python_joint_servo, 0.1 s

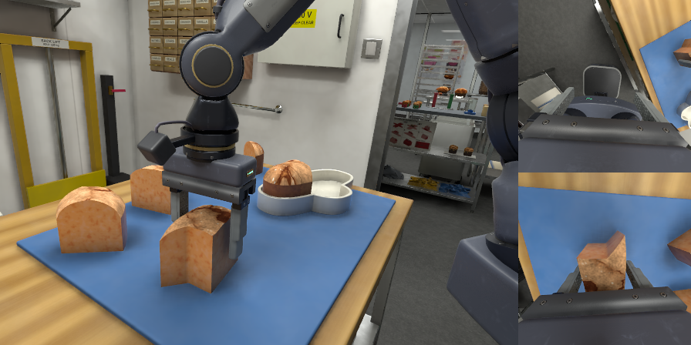R joints 8 31 -18 102 -14 41 -56, 433 -370 57, 0 0 -100, 68 -73 0, 75. L joints -49 21 -4 91 -13 83 48, 349 -9 317, 0 0 -100, 0 -100 0, 110. Torso joints 541. Base. Camera 534 0 281, -39 -86 -31, -92 39 7
right.servo_j([0.133, 0.542, -0.322, 1.784, -0.247, 0.714, -0.970])
right.gripper.move(0.075)
left.servo_j([-0.851, 0.371, -0.068, 1.582, -0.223, 1.445, 0.841])
left.gripper.move(0.110)
torso.move(0.541)
base.move(0.000, 0.000, 0.000)

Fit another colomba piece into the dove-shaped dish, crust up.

right.servo_j([0.138, 0.541, -0.319, 1.784, -0.244, 0.714, -0.976])
right.gripper.move(0.053)
base.move(0.000, 0.000, 0.001)
